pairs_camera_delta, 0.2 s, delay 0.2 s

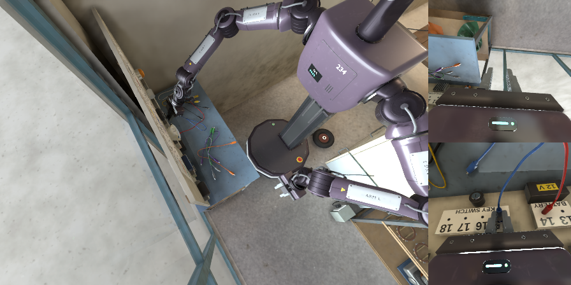R -246 -140 1124, -45 53 72, 50 82 -29, 11. L 303 221 926, -22 44 87, 50 82 -29, 30. Base. Camera 1125, -4 -32 -95

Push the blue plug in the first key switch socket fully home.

R: position x=-10 y=+5 z=-2 rotation rx=-0.1 ry=-0.1 rz=+0.2 grip=-11 | L: position x=+0 y=+0 z=+0 | base forward=+0 left=+0 turn_left=+0.0
